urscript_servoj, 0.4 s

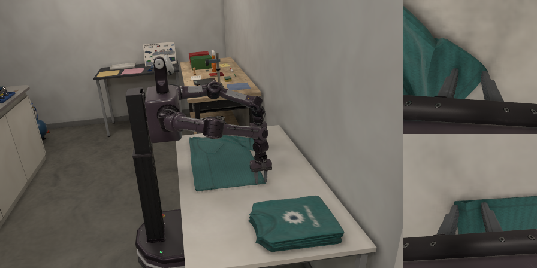R joints 99 48 -120 80 -68 10 32, 537 -340 14, 0 0 -100, -100 -1 0, 38. L joints 92 5 -126 36 -68 29 37, 650 155 17, 0 0 -100, 100 0 0, 39. Torso joints 677. Base. Camera 130 -1911 1048, 6 91 -41, 99 -10 -7
servoj([1.7247, 0.8434, -2.0892, 1.3954, -1.1864, 0.1686, 0.5526]) # right
rq_move(166) # right
servoj([1.6006, 0.0795, -2.1934, 0.6340, -1.1908, 0.5108, 0.6453]) # left
rq_move(164) # left
set_torso([0.677])
set_base([0.000, 0.000, 0.0000])

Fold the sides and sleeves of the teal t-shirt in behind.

servoj([1.7185, 0.8401, -2.0906, 1.3901, -1.1816, 0.1691, 0.5517]) # right
rq_move(178) # right
servoj([1.5950, 0.0749, -2.1974, 0.6248, -1.1882, 0.5133, 0.6436]) # left
rq_move(176) # left
set_base([0.000, 0.000, -0.0001])
